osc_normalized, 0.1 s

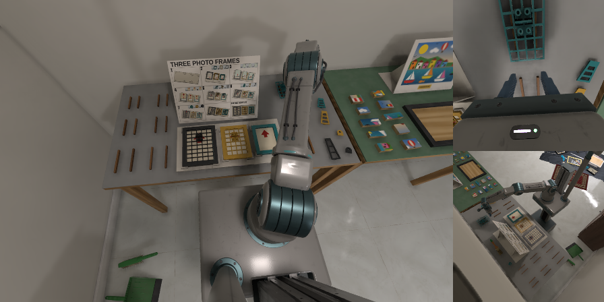R 689 -285 70, 0 -1 -100, 0 -100 1, 52. Base. Head -6 62. Camera -18 143 797, 47 -5 -88, -10 -99 0

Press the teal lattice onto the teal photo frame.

[0.000, 0.000, 0.000, 0.000, 0.000, 0.000, 0.06, 0.139, 0.000, -0.001, 0.000, 0.000]
